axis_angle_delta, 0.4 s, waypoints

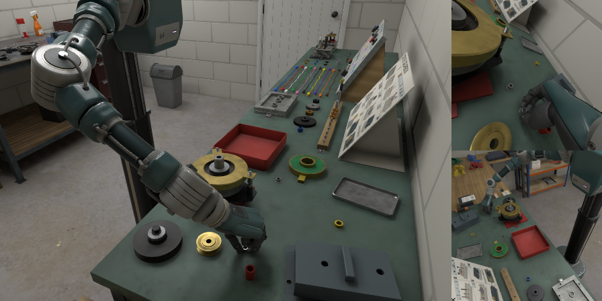R 546 -412 16, 4 4 -100, 76 65 5, 6, tips 15 36 125, 24 57 125, 7 56 126, -10 43 56, -22 42 51. Base. Camera 713 -848 534, -37 78 -51, 91 42 -2

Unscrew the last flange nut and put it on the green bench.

position: -0.1 0.1 -0.2; rotation: 0.00 0.15 0.99 0.3; gripper: 0.9; thumb: 0.0 -0.2 0.0; index: 0.0 0.1 0.0; middle: 0.0 0.2 0.0; ring: 0.0 0.0 0.0; little: 0.1 -0.1 0.1
base: 0.0 0.0 0.0
